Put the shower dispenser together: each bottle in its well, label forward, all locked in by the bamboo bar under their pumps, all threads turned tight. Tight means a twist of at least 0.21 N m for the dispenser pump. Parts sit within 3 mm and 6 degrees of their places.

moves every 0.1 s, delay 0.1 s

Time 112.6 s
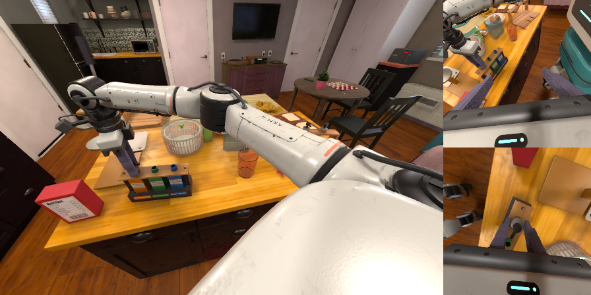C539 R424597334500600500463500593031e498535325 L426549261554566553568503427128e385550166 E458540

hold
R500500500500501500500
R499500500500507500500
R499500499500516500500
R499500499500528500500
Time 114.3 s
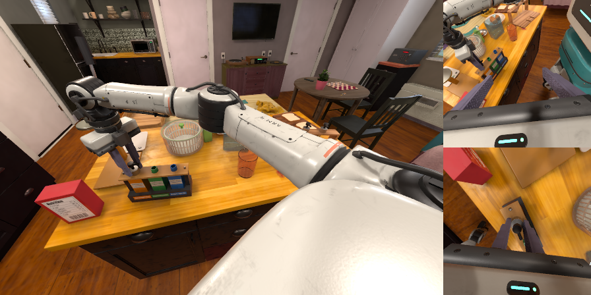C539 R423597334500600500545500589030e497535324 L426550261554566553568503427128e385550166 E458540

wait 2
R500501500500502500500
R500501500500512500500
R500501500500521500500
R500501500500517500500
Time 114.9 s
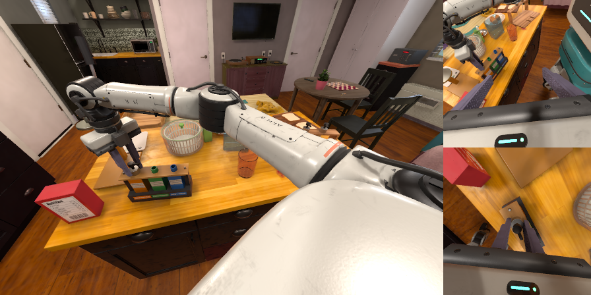C539 R424597334500600500557500582031e498535325 L426549261554566553568503427128e385550166 E458540

R499501500500508500500
hold
hold
R500501500500502500523
hold
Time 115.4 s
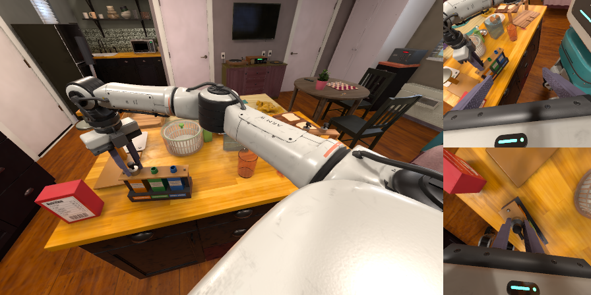C539 R423597334500600500562500579030e498535325 L426549261554566553568503427128e385550166 E458540

hold
hold
hold
hold
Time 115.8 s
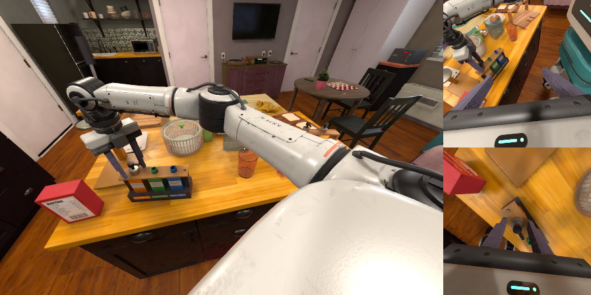C539 R424598334500600500563500578053e498535325 L426549261554566553568503427128e385550166 E458540

R499495501
R499487500
R501477500
R503468501
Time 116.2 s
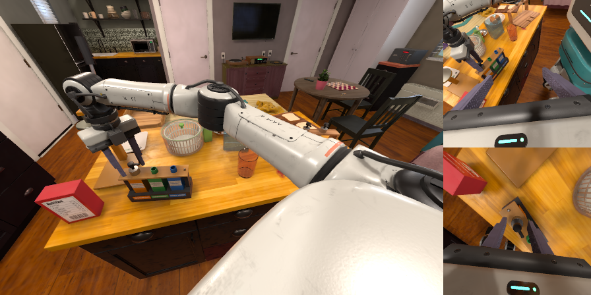C539 R424592334500600500563500578053e497533324 L426549261554566553568503427128e385550166 E458540

R511466505502502502500
R526471509503505504500e536493524
R541479514505508505500
R548487518506510506500
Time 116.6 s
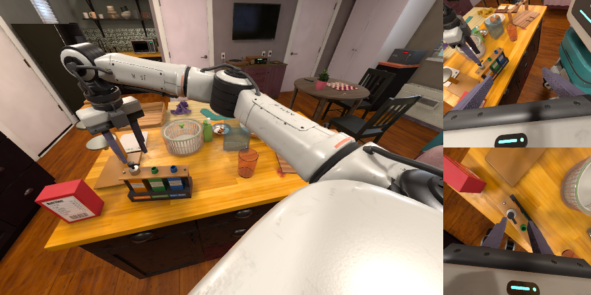C539 R434580338495600505568500573053e510528333 L426549261554566553568503427128e385550166 E458540

R550492518506510506500
R551495518506510506500
R552497519506510505500
R552499519507510505500
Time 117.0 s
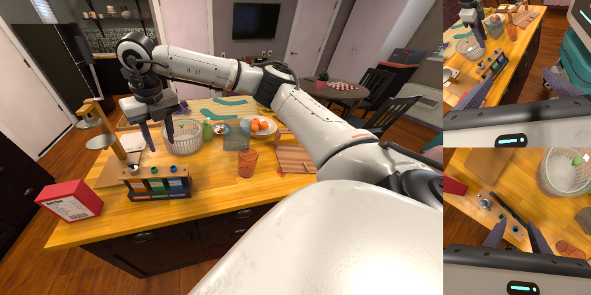C539 R456577346487598516579500562053e537529342 L426549261554566553568503427128e385550166 E458540

R552499519507510504500
R553499519506510503500
R553499519505510503500
R553500519505511502500
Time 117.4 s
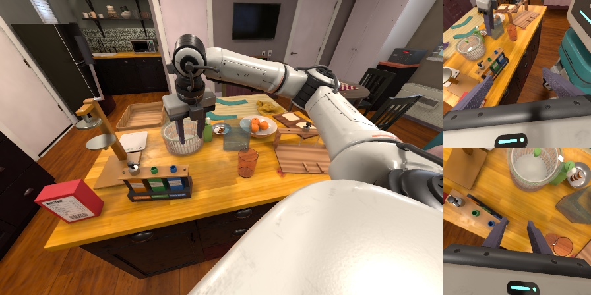C539 R478576354483594528587501549053e562532341 L426549261554566553568503427128e385550166 E458540

R553500519505511502500
R552500519504511501500
R552500520504511501500
R553500520503512500500
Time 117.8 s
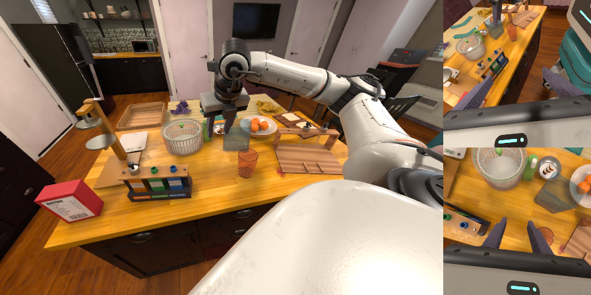C539 R501576363486592537594501534053e583534334 L426549261554566553568503427128e385550166 E458540

R553500519502512500500
R553501519502512500500
R553501519501512500500
R553501520500512499500
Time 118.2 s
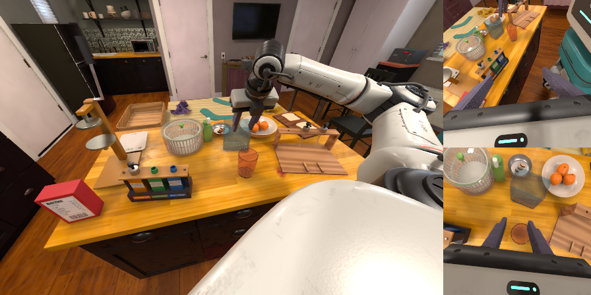C539 R524576372492591542599501517053e599536324 L426549261554566553568503427128e385550166 E458540

R553502520500512499500
R553502519500511499500e522505477
R553502519500510500500e519506479
R552503519501510500500e517505479
